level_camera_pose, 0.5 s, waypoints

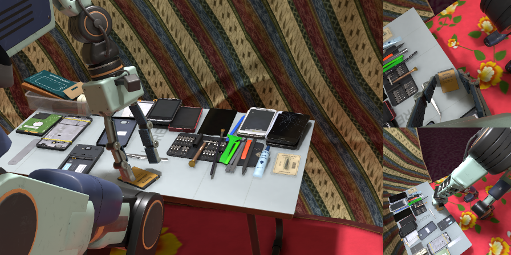R -117 602 975, 27 94 -19, -58 0 -82, 66. Camera 644, -1 48 88, 100 2 0
R471651494527594481442500418066

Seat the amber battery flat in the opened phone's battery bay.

R470655494529594481444500417066
